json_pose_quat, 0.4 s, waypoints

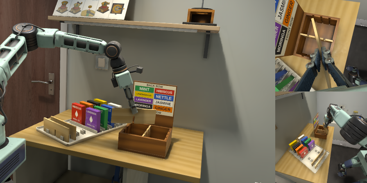R 409 -446 195, 12 -37 -92, -97 -24 -4, 6. Base. Camera -654 -468 503, 98 1 -21, 3 -100 8
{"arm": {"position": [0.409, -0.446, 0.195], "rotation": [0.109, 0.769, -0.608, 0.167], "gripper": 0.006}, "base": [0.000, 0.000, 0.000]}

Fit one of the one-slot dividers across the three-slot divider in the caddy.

{"arm": {"position": [0.449, -0.495, 0.186], "rotation": [0.137, 0.645, -0.737, 0.146], "gripper": 0.000}}
